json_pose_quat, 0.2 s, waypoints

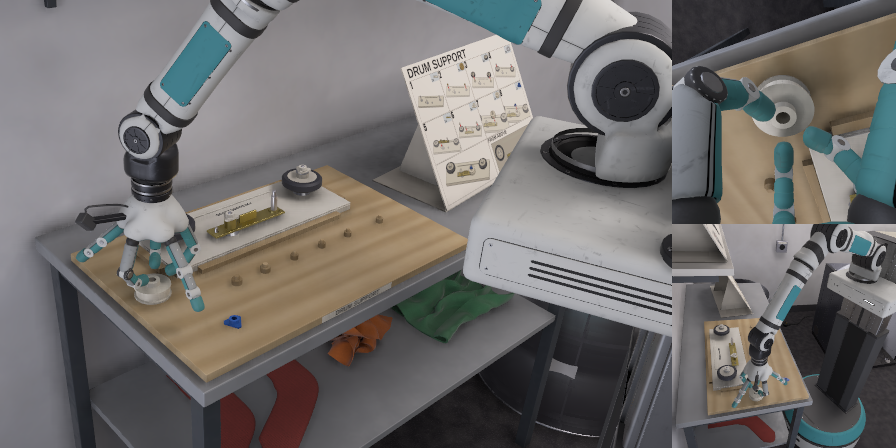R 673 60 48, 3 0 -100, -7 -100 -1, 34, tips 0 -25 132, 112 -37 130, 15 20 133, -15 20 133, -112 -37 129. Base. Camera 43 900 748, 32 -81 -50, -91 -40 7
{"arm": {"position": [0.673, 0.060, 0.048], "rotation": [0.002, -0.999, 0.036, -0.017], "gripper": 0.034, "thumb": [0.000, -0.025, 0.132], "index": [0.112, -0.037, 0.130], "middle": [0.015, 0.020, 0.133], "ring": [-0.015, 0.020, 0.133], "little": [-0.112, -0.037, 0.129]}, "base": [0.000, 0.000, 0.000]}

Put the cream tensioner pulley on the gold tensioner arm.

{"arm": {"position": [0.674, 0.062, 0.037], "rotation": [0.001, -0.999, 0.036, 0.001], "gripper": 0.035, "thumb": [0.000, -0.024, 0.132], "middle": [0.015, 0.021, 0.133], "ring": [-0.015, 0.021, 0.133]}}
